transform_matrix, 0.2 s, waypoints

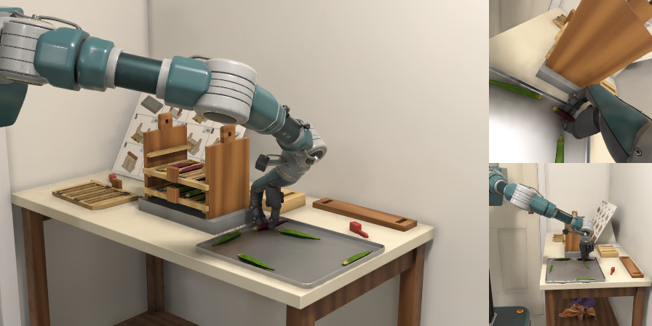R 559 -285 799, 1 0 -100, 17 99 0, 15, tips 15 31 124, 24 61 125, 7 61 126, -10 40 66, -21 39 60. Base. Camera -655 -1294 1342, 72 64 -25, 66 -75 0
matrix: -0.985 0.170 0.006 0.559 0.170 0.985 0.000 -0.285 -0.005 0.001 -1.000 0.799; gripper: 0.015; thumb: 0.015 0.031 0.124; index: 0.024 0.061 0.125; middle: 0.007 0.061 0.126; ring: -0.010 0.040 0.066; little: -0.021 0.039 0.060
base: 0.000 0.000 0.000

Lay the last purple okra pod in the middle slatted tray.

matrix: -0.985 0.170 0.003 0.558 0.170 0.985 0.002 -0.285 -0.003 0.002 -1.000 0.797; gripper: 0.000; thumb: 0.015 0.036 0.124; index: 0.024 0.056 0.125; middle: 0.007 0.055 0.126; ring: -0.010 0.040 0.065; little: -0.021 0.039 0.059
